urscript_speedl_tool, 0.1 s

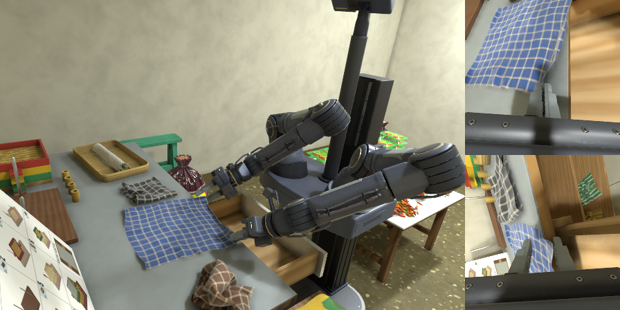R -66 597 1010, -82 53 -21, 51 85 15, 32. L 51 580 768, -69 62 37, 70 47 53, 2. Base. Camera 1390, 3 39 92, 100 -7 0

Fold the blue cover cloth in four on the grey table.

speedl(in_tool([-0.003, 0.007, -0.002, 0.00, 0.00, 0.00]), a=5) # right
rq_move(199) # right
speedl(in_tool([0.000, 0.000, 0.000, 0.00, 0.00, 0.00]), a=5) # left
rq_move(254) # left
set_base([0.000, 0.000, 0.00])
